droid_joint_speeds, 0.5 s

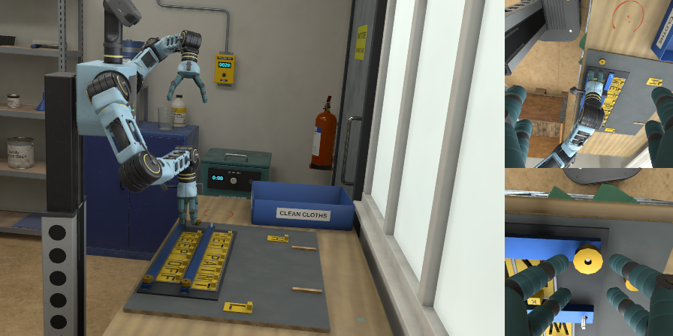R joints 28 39 -69 120 35 -91 -14, 328 -105 57, 9 0 -100, 11 99 1, 36, tips 19 -26 131, 19 26 131, -19 26 131, -19 -26 131. L joints 149 66 -114 133 -44 80 64, 302 141 444, -1 -34 -94, 100 0 -1, 112, tips 19 66 131, 19 -66 131, -19 -66 131, -19 66 131. Torso joints 847. Base. Camera 330 -1801 652, 12 97 -23, 99 -10 7

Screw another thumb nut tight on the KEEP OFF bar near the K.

[0.35, 0.05, -0.34, -0.02, 0.32, 0.25, -1.94, 0.68, 0.000, 0.000, 0.000, 0.000, 0.000, 0.000, 0.000, 0.000, 0.000, 0.000, 0.000, 0.000, 0.00, 0.00, 0.00, 0.00, 0.00, 0.00, 0.00, 0.00, 0.000, 0.000, 0.000, 0.000, 0.000, 0.000, 0.000, 0.000, 0.000, 0.000, 0.000, 0.000, 0.000, 0.000, 0.000, 0.000]
